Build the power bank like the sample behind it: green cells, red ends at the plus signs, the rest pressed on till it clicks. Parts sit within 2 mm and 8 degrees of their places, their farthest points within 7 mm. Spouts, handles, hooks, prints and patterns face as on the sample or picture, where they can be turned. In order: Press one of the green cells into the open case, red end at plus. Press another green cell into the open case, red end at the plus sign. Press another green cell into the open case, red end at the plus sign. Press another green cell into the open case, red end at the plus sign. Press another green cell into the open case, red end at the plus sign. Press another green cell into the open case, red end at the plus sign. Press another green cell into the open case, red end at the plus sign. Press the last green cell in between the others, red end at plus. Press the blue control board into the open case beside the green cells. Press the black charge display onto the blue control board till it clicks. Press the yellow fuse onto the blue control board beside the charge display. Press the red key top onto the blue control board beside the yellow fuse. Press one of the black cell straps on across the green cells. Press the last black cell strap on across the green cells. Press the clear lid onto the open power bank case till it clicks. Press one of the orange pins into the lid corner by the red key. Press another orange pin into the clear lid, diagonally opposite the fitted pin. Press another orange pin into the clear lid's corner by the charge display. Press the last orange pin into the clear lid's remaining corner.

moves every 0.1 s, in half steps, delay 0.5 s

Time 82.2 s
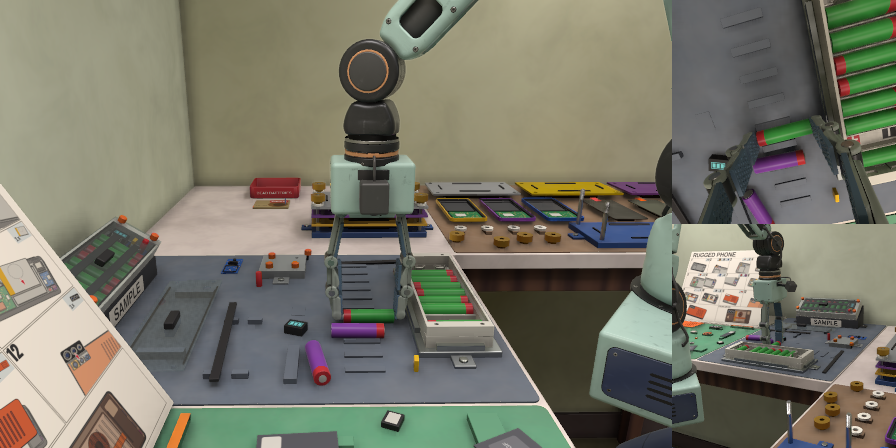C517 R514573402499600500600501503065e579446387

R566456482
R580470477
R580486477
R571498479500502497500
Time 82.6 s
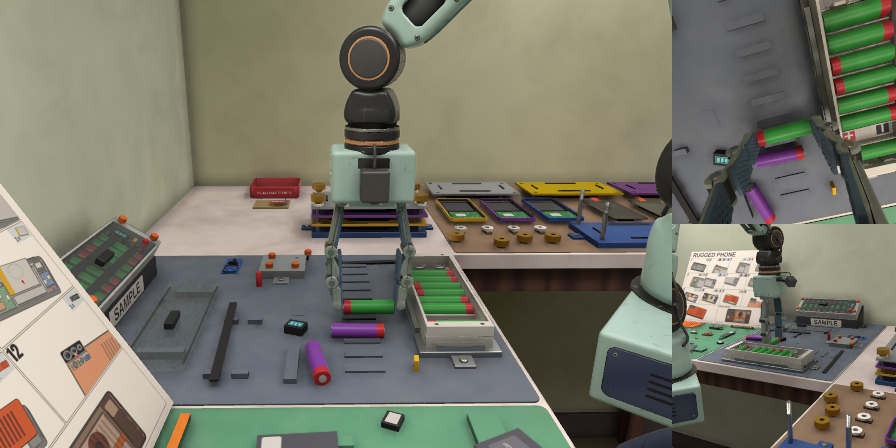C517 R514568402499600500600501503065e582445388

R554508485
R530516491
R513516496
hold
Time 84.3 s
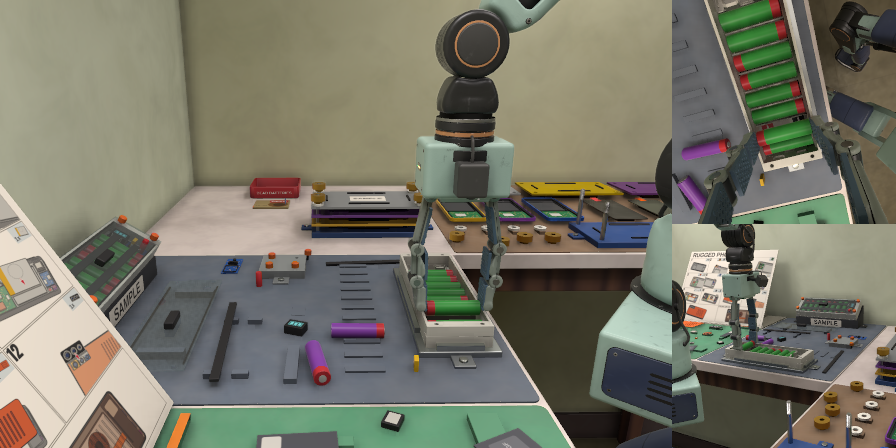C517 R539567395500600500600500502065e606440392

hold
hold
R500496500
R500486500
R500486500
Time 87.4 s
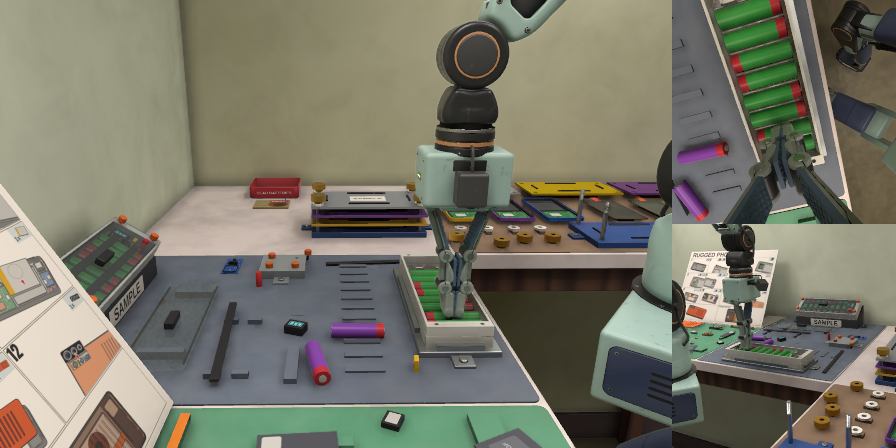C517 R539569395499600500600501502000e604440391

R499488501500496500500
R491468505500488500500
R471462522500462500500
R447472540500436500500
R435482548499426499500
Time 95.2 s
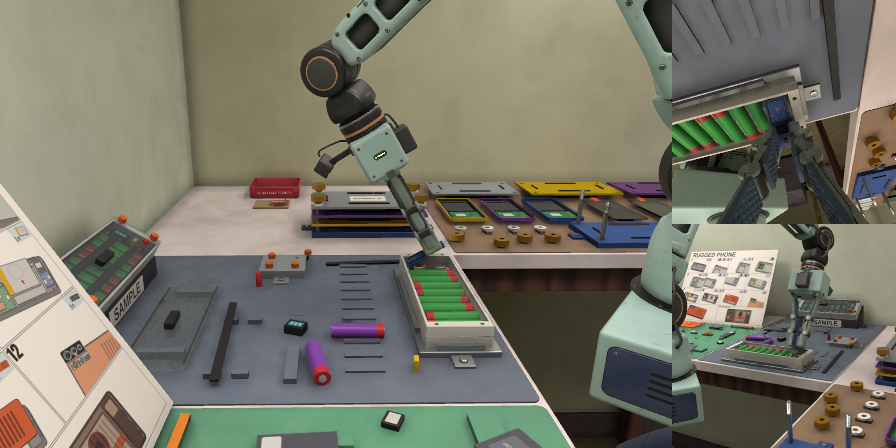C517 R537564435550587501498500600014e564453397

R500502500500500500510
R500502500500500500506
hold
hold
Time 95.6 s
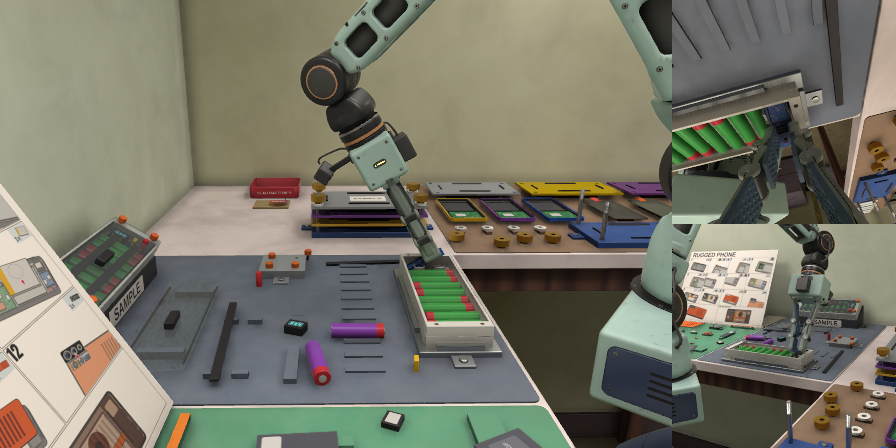C517 R537566435550587501498500600014e563454397

R499496501
R496490501
R494490500501500516500
R499496499500500544500
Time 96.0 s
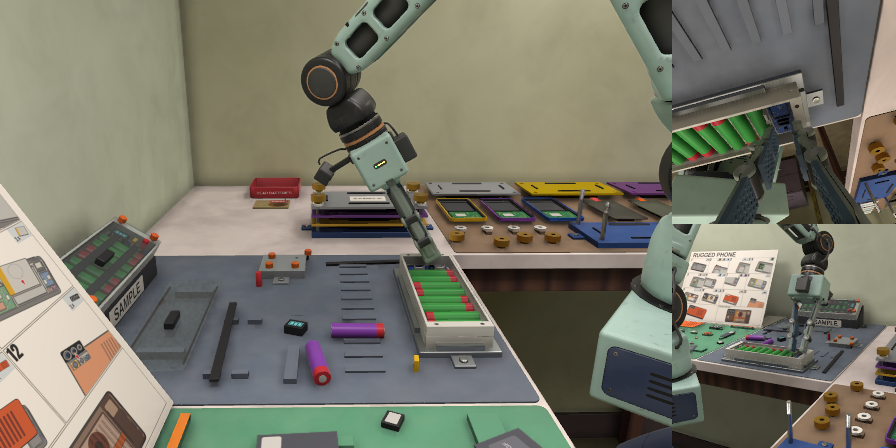C517 R537566435550587501498500600021e563454397

R503502500498500562500
R503508500498500568500
R500510500500500552500
R501502501502500526500
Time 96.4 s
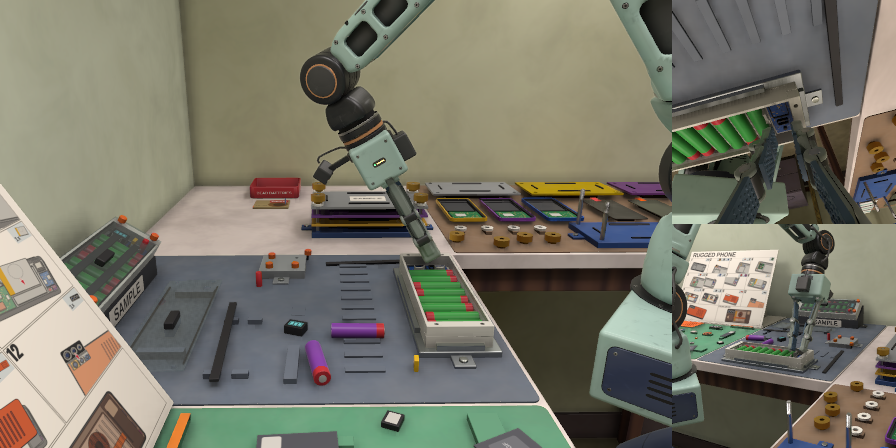C517 R537565435550587501498500600021e563454397

hold
hold
R500500500499500499500
hold
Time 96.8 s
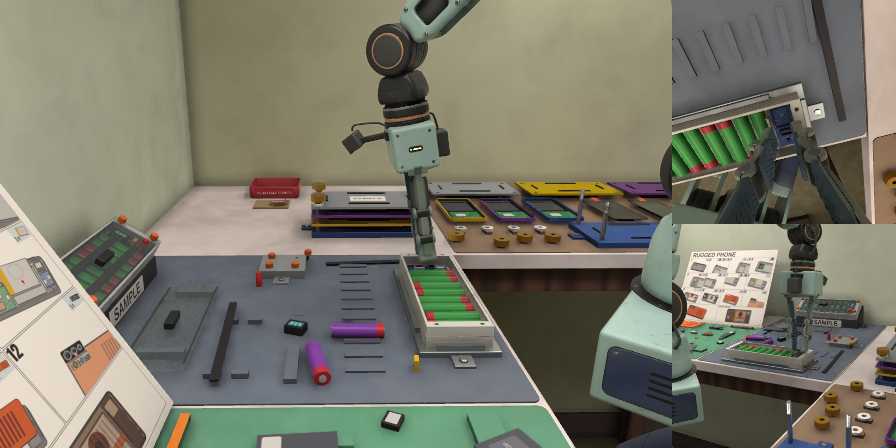C517 R537566435517598500498500600021e588443397

hold
R500500500500500500479
hold
hold
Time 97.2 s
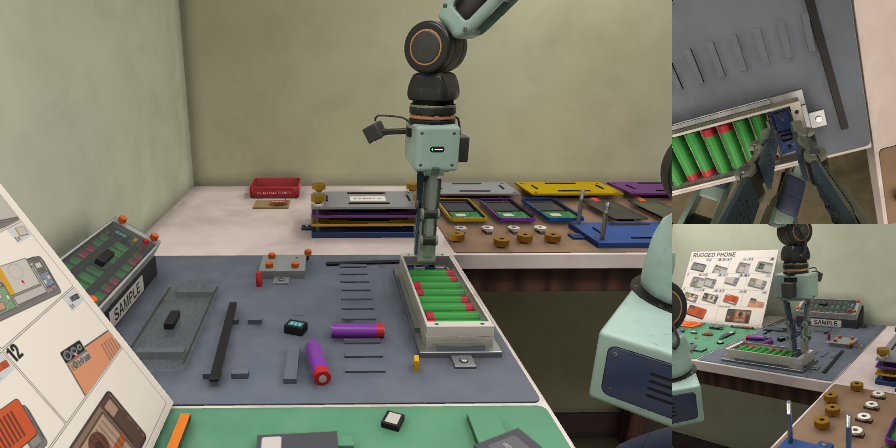C517 R537566435500600501498499600021e594442397

hold
hold
hold
R500506500
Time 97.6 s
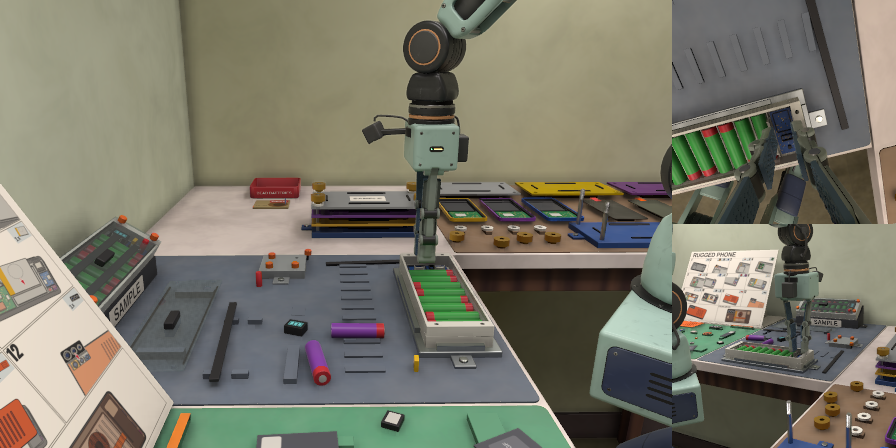C517 R537566435500600501498499600020e594442397

R500516500
R500524500
R500524500
R500524500
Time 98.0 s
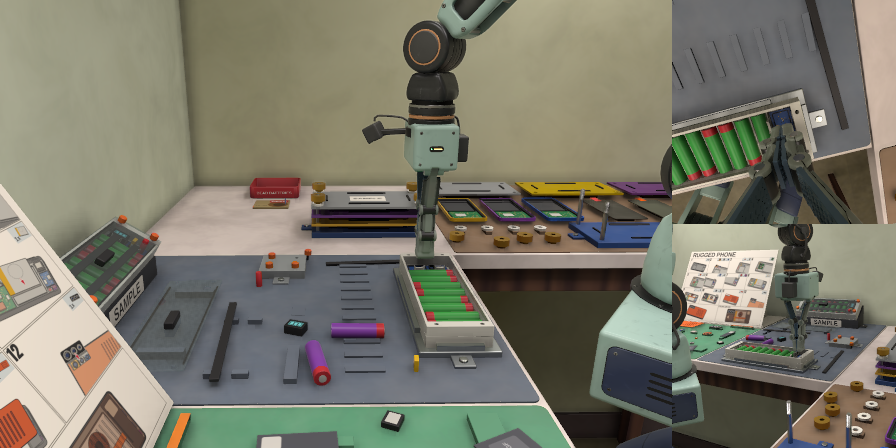C517 R537566435500600501498499600000e594442397

R500526500
hold
R500514500
R500510500
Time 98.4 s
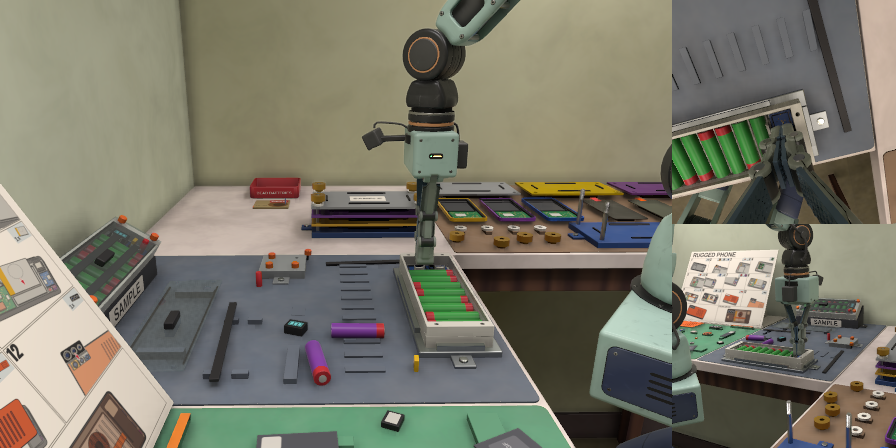C517 R537569435500600500498500600000e592442397

R500508500
hold
hold
R500484500
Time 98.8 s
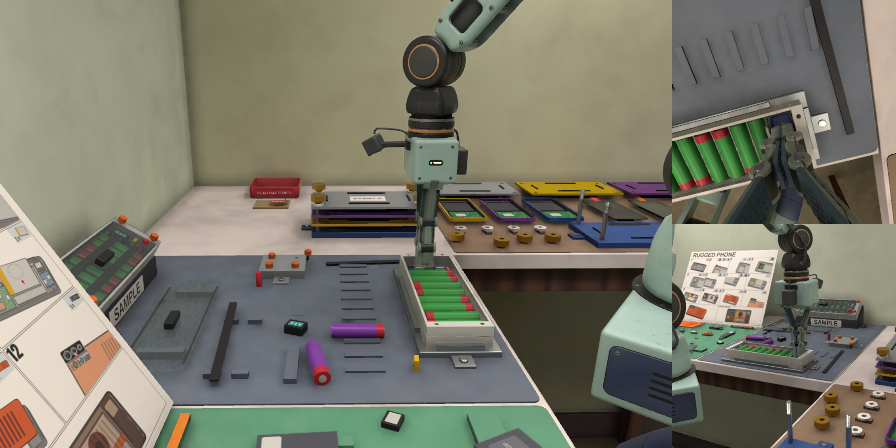C517 R537571435500600501498499600000e590442398

R495460494500494500500
R470450474500474500500
R443458452500454500500
R427472440500444500500
R424482434500444500500
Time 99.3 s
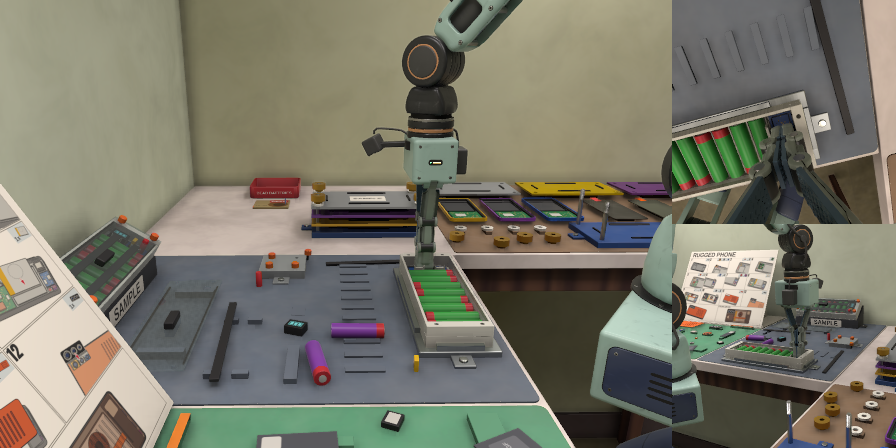C517 R537571435500600501498499600000e591442397

R421490431499444499500
R423494433499442501500
R421498434499442501500e452514485
R423498433499444501500
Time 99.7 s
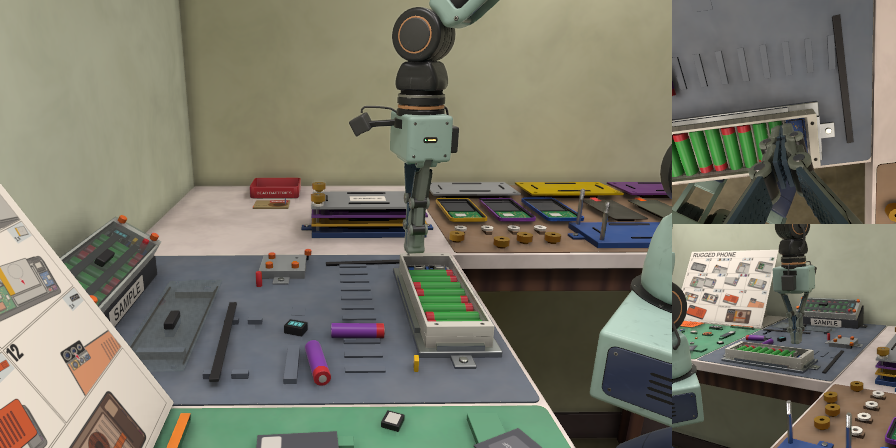C517 R530562430500600501479499598000e594442396

R424504434499446501500
R428510439499448501500
R443518452499456501500
R461522468499468501500
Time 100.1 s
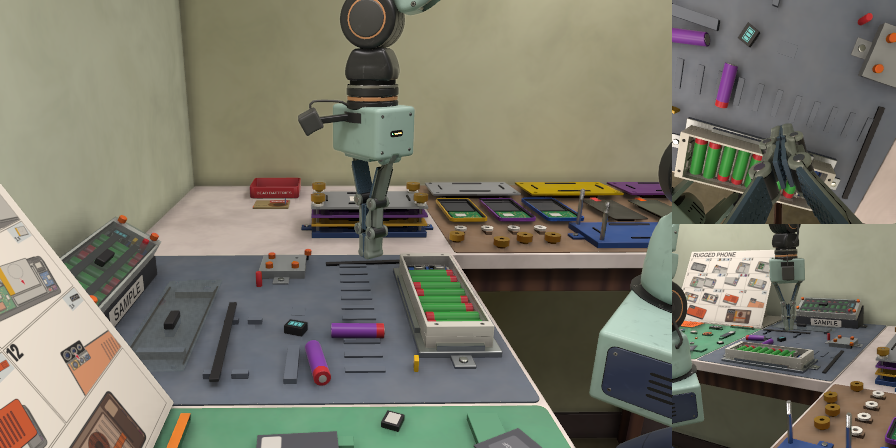C517 R513559415500600501440499580000e586444394

R483514485500484503500
R494506497
R500500500
hold
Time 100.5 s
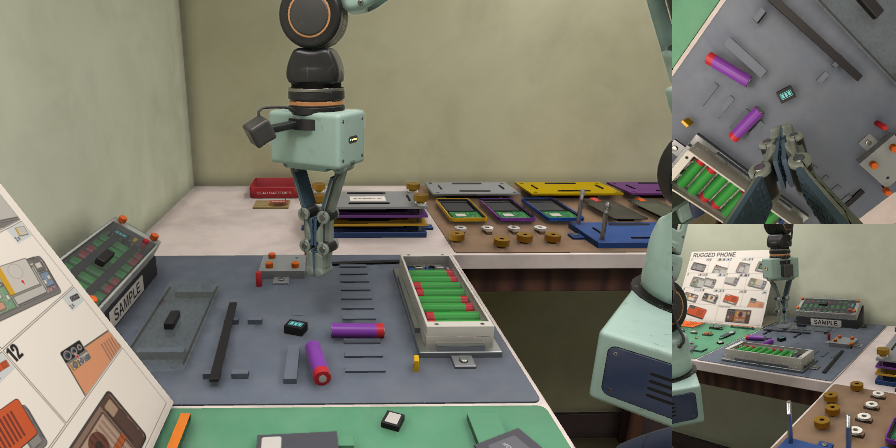C517 R499559402500600500415500552000e573448391

R500502500500500500533
R500508500
R500518500
R500528503
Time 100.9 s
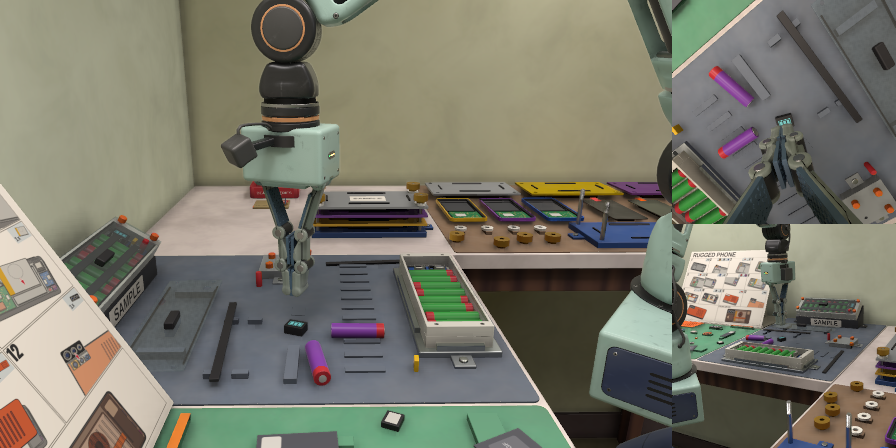C517 R491563396500600501406499534000e569451390

R499532501
R500532500
R500530500
R500524500
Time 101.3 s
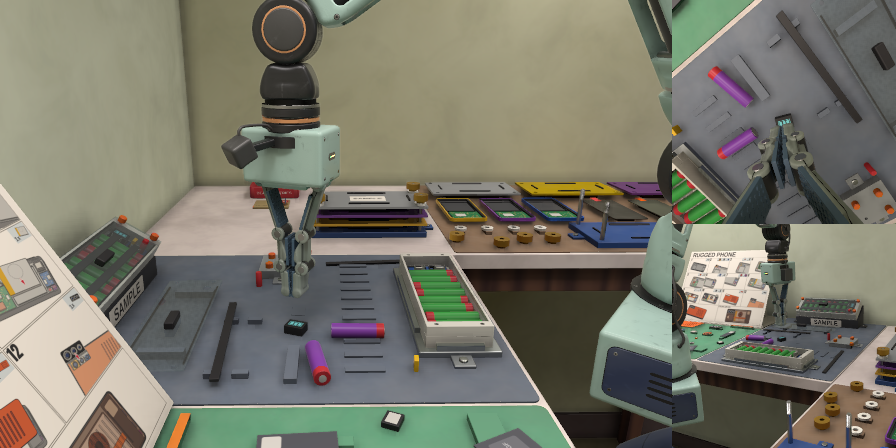C517 R491563396499600500406499534005e568451390

R500516500
R500508500
hold
R500500500
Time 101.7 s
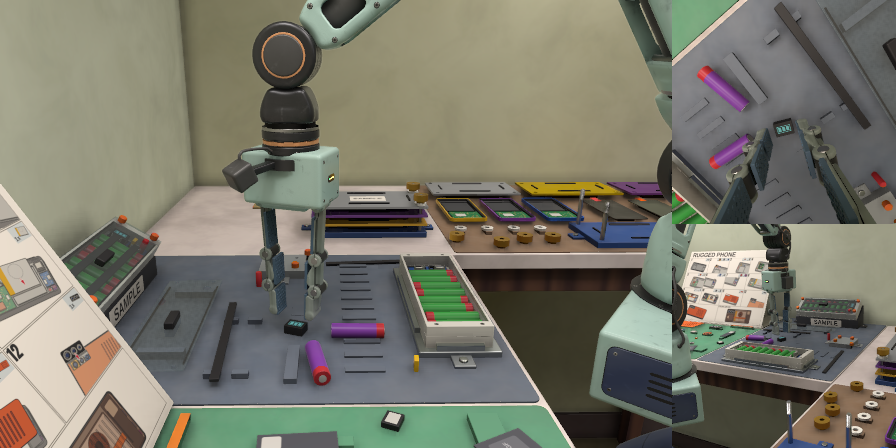C517 R491570396499600500406499534033e565452390

hold
R500500500500500500485
hold
hold
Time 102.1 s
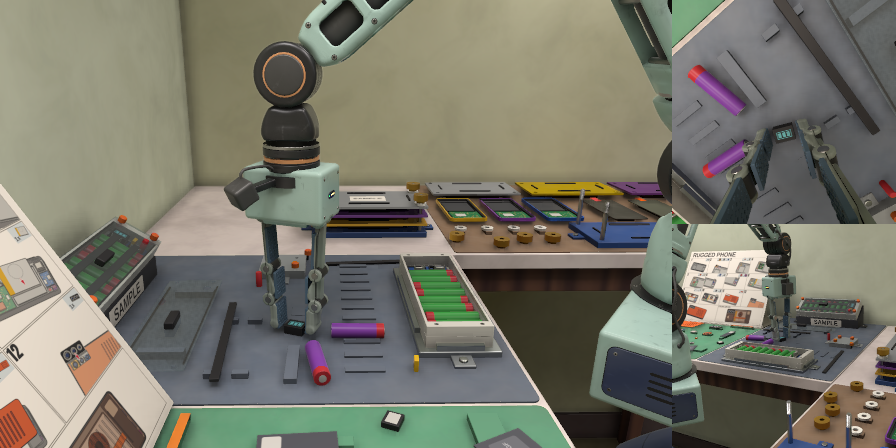C517 R491574396499600500406499534033e563454391

hold
R500496500
R501474501500498500500
R507452507499496501494
R535450531500492506500
R564460553501486510500
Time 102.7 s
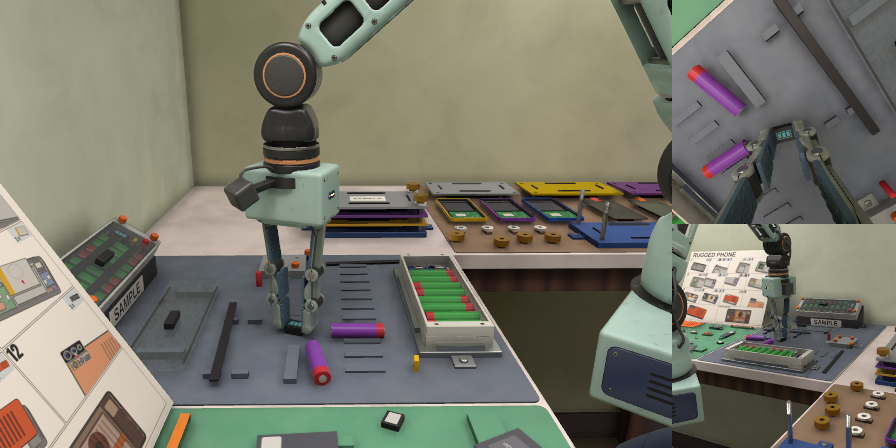C517 R491574396499600500406499534024e563454391

R580468567501482513500
R580478570501482513500
R580486570501482510500
R583488570503482509500
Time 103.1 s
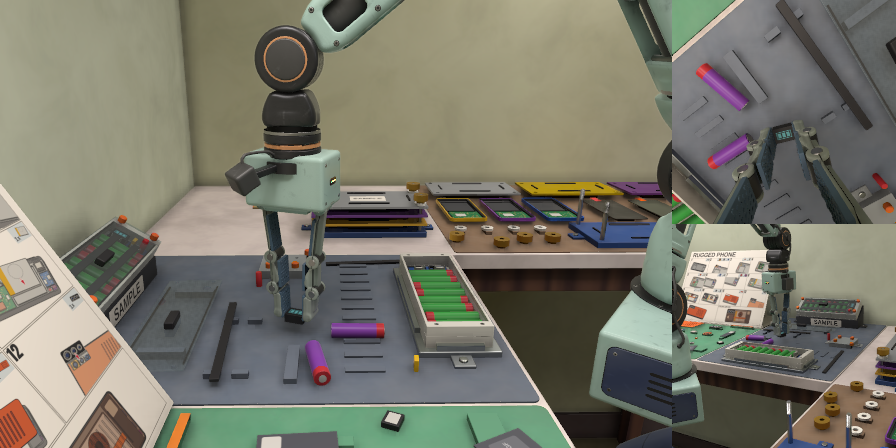C517 R491570396499600500406499533024e567452391

R583492570504482510500
R583496570505482511500
R576504566504482510500
R566510558503484509500
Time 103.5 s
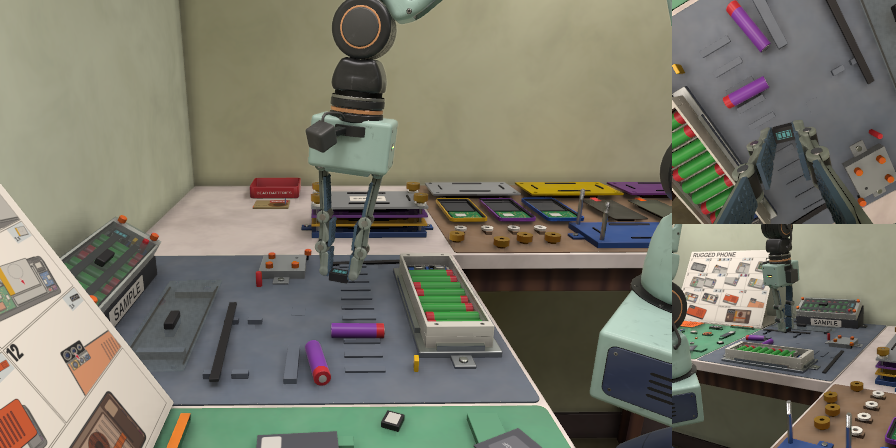C517 R505562408490600500403490522024e587443395

R543520539503490506500
R524526519503494503500
R507518507
hold
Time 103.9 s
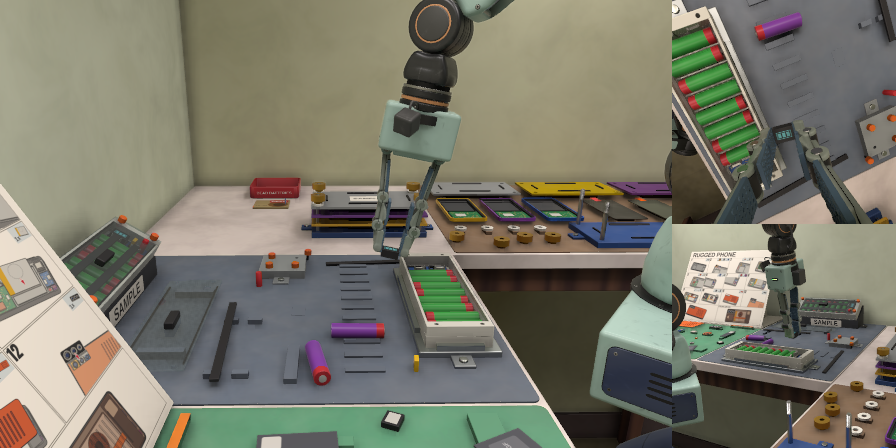C517 R526559426480598500402480507024e604440394

R500500500
hold
hold
R500506500
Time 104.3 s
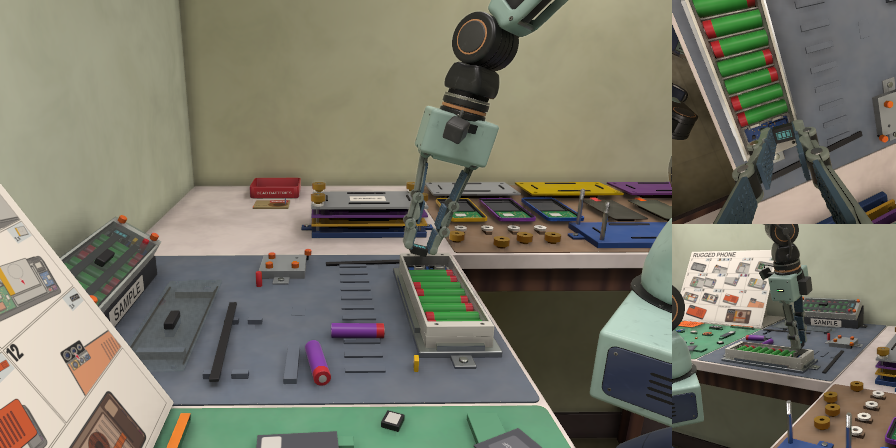C517 R536563435475597500403475499024e608440394

R500514500
R500518500
R499516501
R500512500
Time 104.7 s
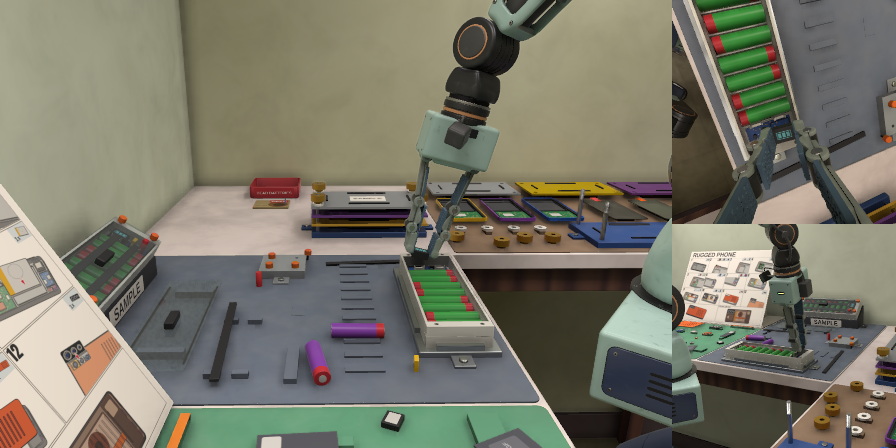C517 R536564435475597500403475498024e608440395

R500508500
hold
hold
R500502500500500500510
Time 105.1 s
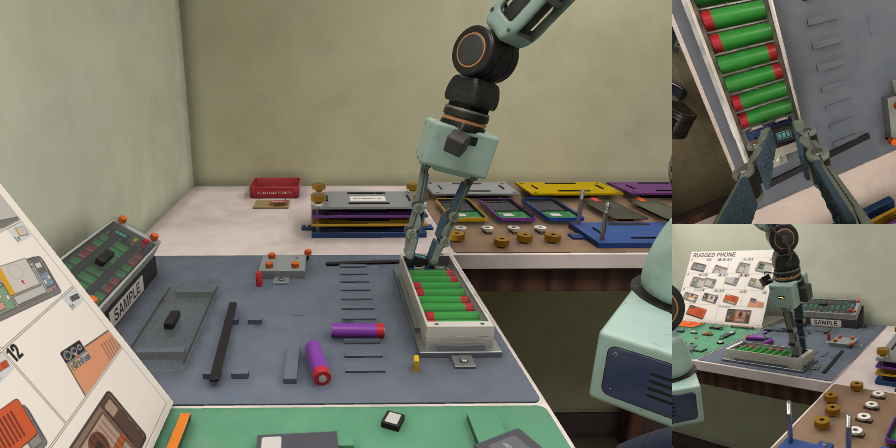C517 R536567435475597500403475498024e606440395

R500502500500500500504
hold
R500500500
R500500500
R503494500
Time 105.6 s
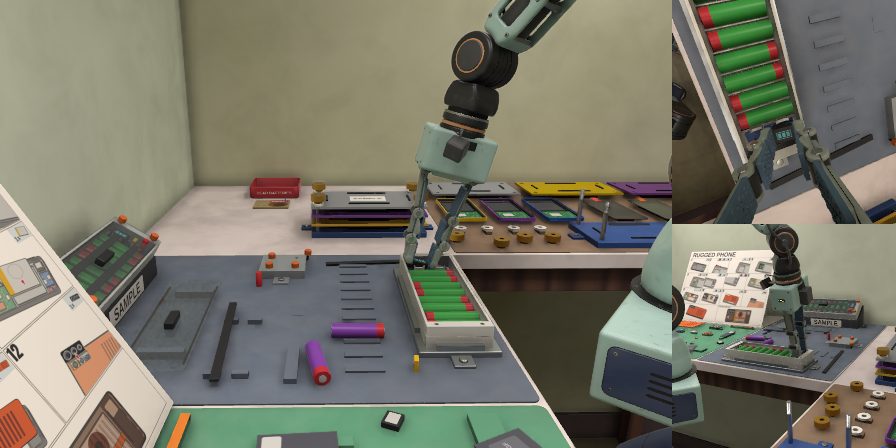C517 R536568435475597500403475498024e604440396

R501488499499500496500
R492490500499500473500
R484494501501500452500
R486498502502500462500
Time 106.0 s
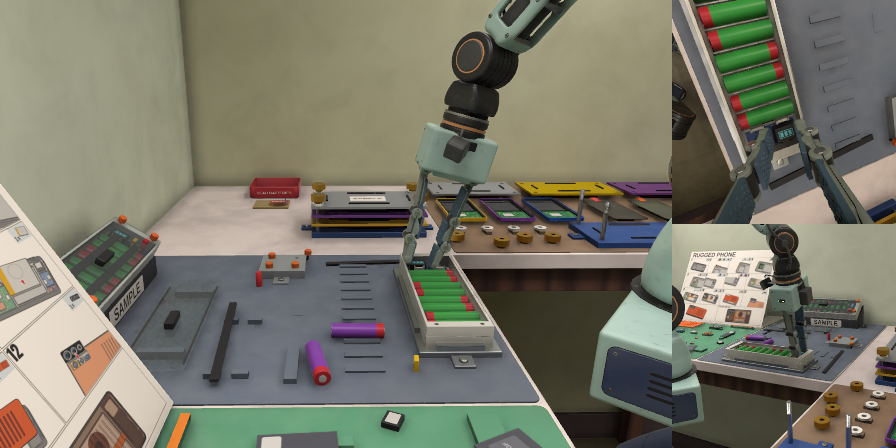C517 R536568435475597500403475498028e604440396

hold
R503500500
R501500499500500500500
hold
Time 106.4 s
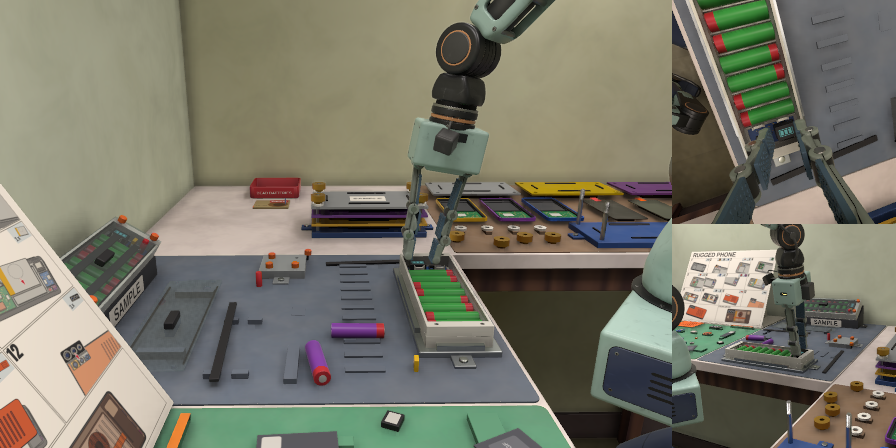C517 R536566435488599500401488498028e602440397

hold
R500500500500500500472
hold
hold
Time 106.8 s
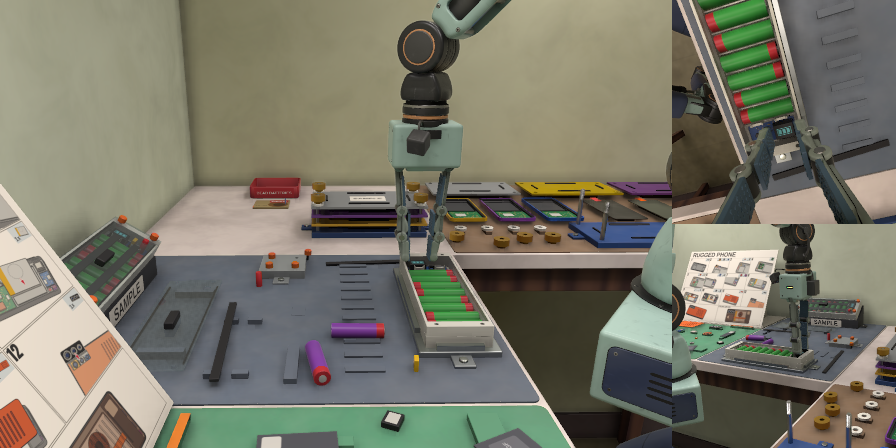C517 R535566435500600500400500498028e593442399

hold
hold
hold
R500502500
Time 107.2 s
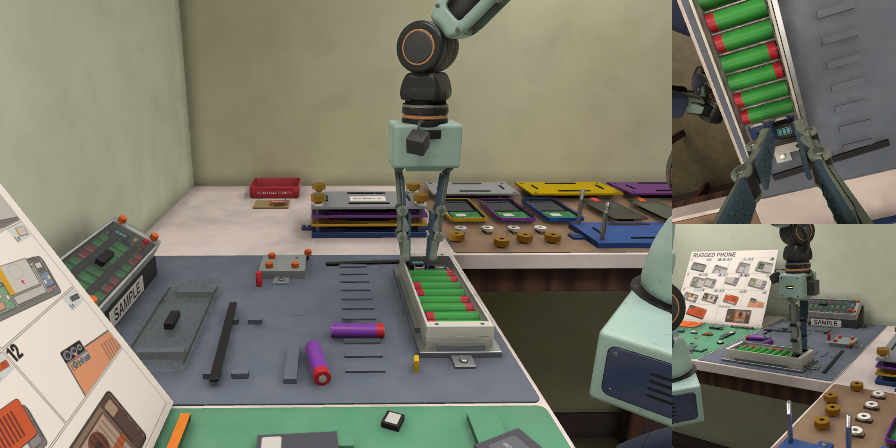C517 R534566435500600501400500498022e593442399

R500514500
R500524500
R499528501e477506499
R500526500
R500520500
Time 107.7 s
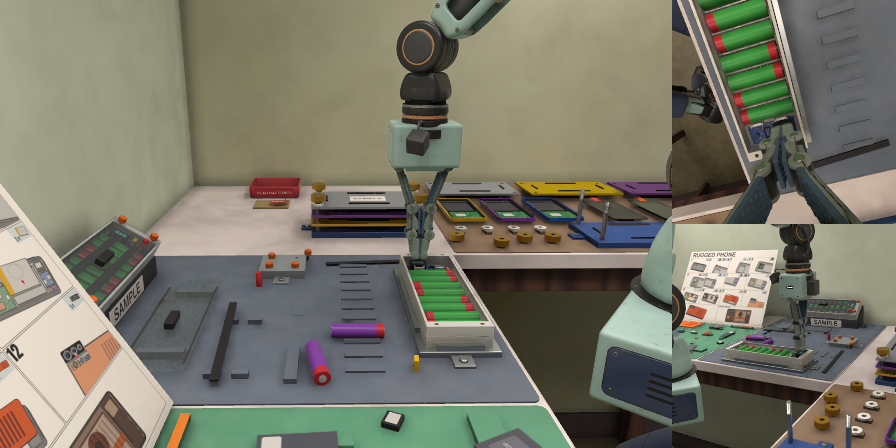C517 R534566435500600501400500498000e593442399

R500510500
hold
hold
hold
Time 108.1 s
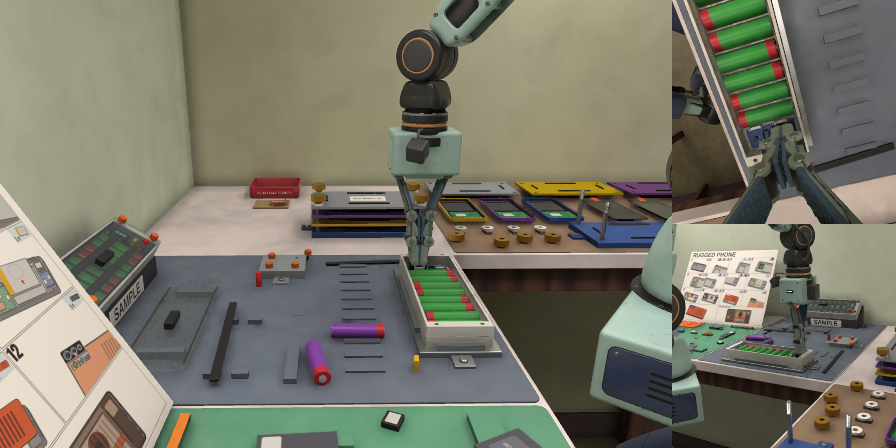C517 R534569435500600500400500498000e591442399

R499490499
R497470491
R494460462500502500500
R491464429
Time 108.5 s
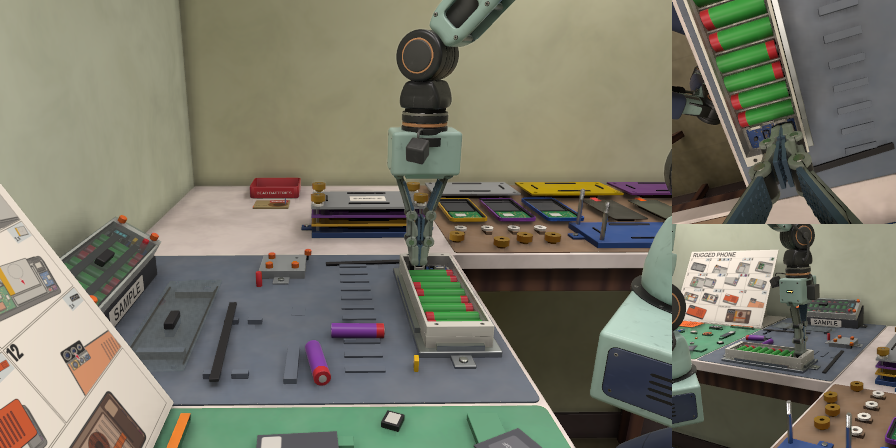C517 R534569435500600501400500498000e591443399

R487472408500504500500
R486480401500504500500
R484488396499504499500
R484494396497506500500
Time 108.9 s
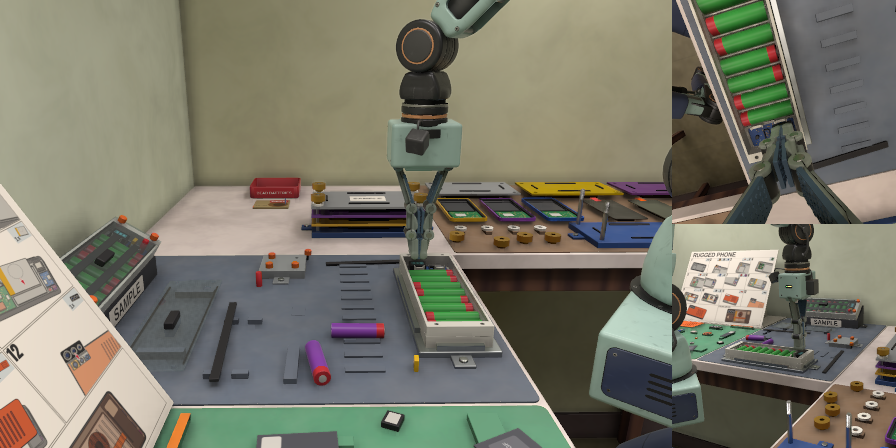C517 R534565434500600501400500499000e594442398

R484496396
R484500399499504501500
R483504400500504500500
R484510405499504499500
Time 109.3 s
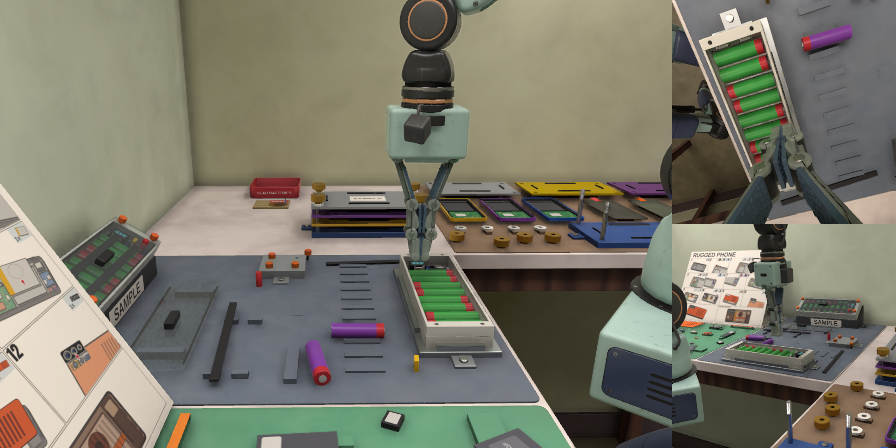C517 R531559413500600501400500501000e602440393

R489518425497504500500
R491522450
R496514476
R499504493
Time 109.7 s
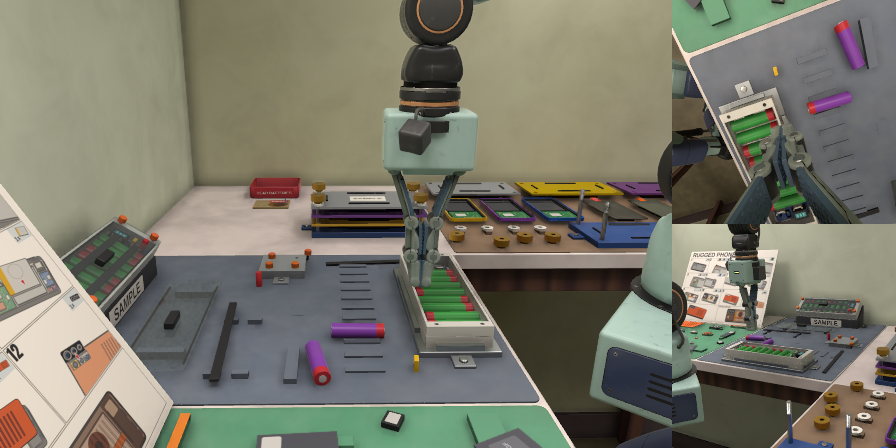C517 R528559390499600501400499505000e602440391

hold
hold
hold
hold
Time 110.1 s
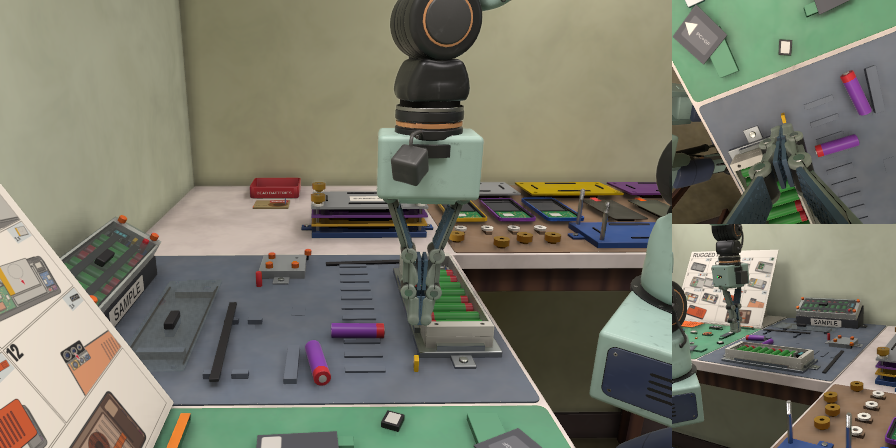C517 R526562376500600501400500507000e597441388

hold
R499500501
hold
hold
hold
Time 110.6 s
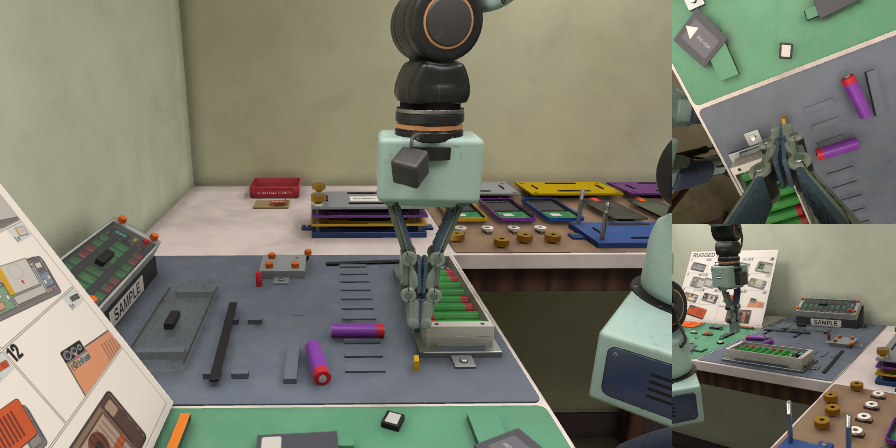C517 R526562375499600500400499507000e596441388

R500510500500502500515
R500520500500504500500
R500528500500504500500
R500532500
R500532500500502500500
R500530500
R500524500
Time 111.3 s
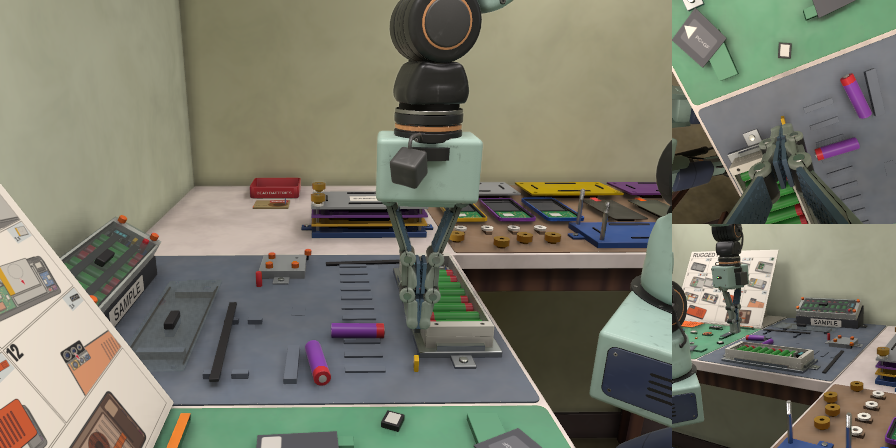C517 R526563376499600500400499508000e596441388

R500516500
R500508500
hold
hold
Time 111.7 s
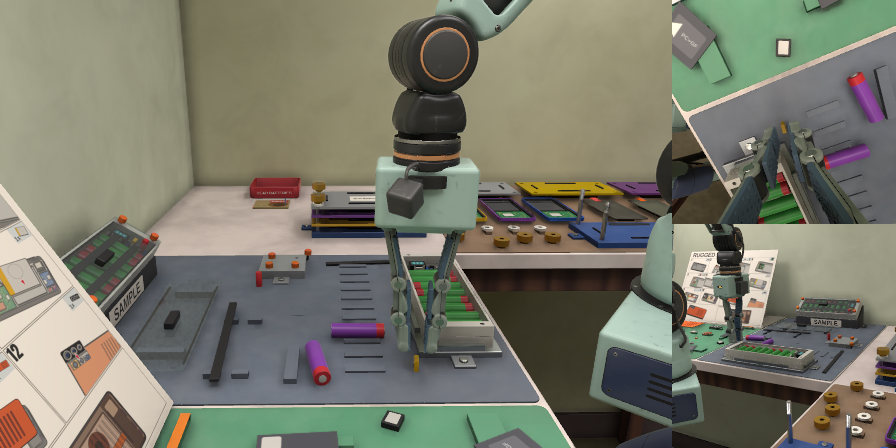C517 R526570376500600500401500510015e591442388

hold
R500500500500500500485
hold
hold
